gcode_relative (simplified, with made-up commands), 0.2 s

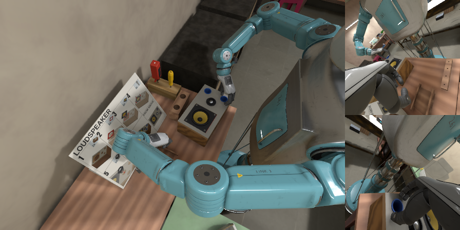R 284 -187 936, -1 4 -100, -58 81 4, 44, tips 15 16 124, 21 75 126, 4 75 125. L 501 201 1003, 0 0 -100, 63 78 0, 5, tips 17 -33 107, 18 -61 108, 6 -44 74. Base. Camera 378 436 1734, 15 -48 -87, -95 -30 0

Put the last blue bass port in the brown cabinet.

T1 G91 G1 X-0.2 Y0.8 Z3.7 A-1.1 B-0.5 C0.0 S27.8
T1 M100 (thumb) -0.1 9.5 -1.0
T1 M100 (index) 0.0 -2.0 0.0
T1 M100 (middle) 0.0 -2.0 0.0
T2 G91 G1 X0.0 Y0.0 Z0.0 A0.0 B0.0 C0.0 S4.4
